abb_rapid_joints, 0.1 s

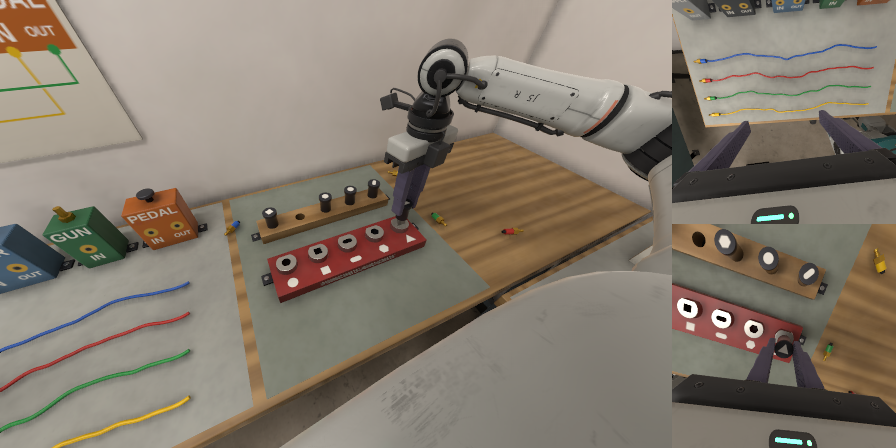R joints 96 71 -86 110 -85 99 34, 412 -354 95, 0 0 -100, 10 -99 0, 32. L joints -1 124 15 89 124 -101 8, 365 474 282, 0 0 -100, 0 -100 0, 128. Torso joints 370. Base. Head -28 46. Camera 141 -38 440, 61 -32 -72, -47 -88 0
T_ROB_R: MoveAbsJ [95.6,70.6,-85.6,109.8,-85.0,98.6,33.7], vmax, fine, tool0;
T_ROB_R: g_MoveTo 32.4;
T_ROB_L: MoveAbsJ [-1.3,123.8,14.7,89.2,124.3,-101.3,7.6], vmax, fine, tool0;
T_ROB_L: g_MoveTo 128.0;
Set_torso [369.9];
Set_base [0.0,0.0,0.0];
Set_head [-27.9,46.3];

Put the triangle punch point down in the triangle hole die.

T_ROB_R: MoveAbsJ [95.4,70.8,-85.6,109.9,-85.2,98.3,33.7], vmax, fine, tool0;
T_ROB_R: g_MoveTo 19.4;
T_ROB_L: MoveAbsJ [-1.3,123.7,14.7,89.3,124.3,-101.3,7.6], vmax, fine, tool0;
